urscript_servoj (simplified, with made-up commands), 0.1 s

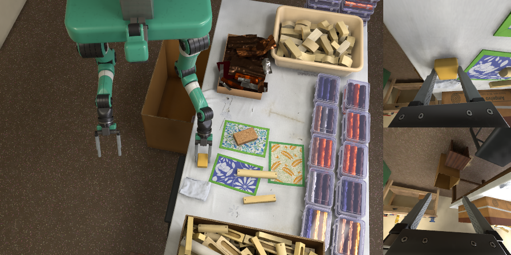R joints 0 -35 132 1 -52 -1, 261 -200 158, 71 0 -71, 0 100 0, 80. L joints 21 -24 98 24 -44 -41, 258 228 18, 58 -7 -81, 12 99 0, 50. Torso joints 355. Base. Camera 1073 115 1845, -48 3 -88, 6 100 0
right: servoj([0.0081, -0.6168, 2.3104, 0.0116, -0.9084, -0.0143])
right: rq_move(1)
left: servoj([0.3749, -0.4200, 1.7175, 0.4147, -0.7714, -0.7181])
left: rq_move(96)
set_torso([0.355])
set_base([0.000, 0.000, 0.0000])

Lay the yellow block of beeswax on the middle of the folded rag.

left: servoj([0.3738, -0.4203, 1.7176, 0.4142, -0.7706, -0.7171])
left: rq_move(117)
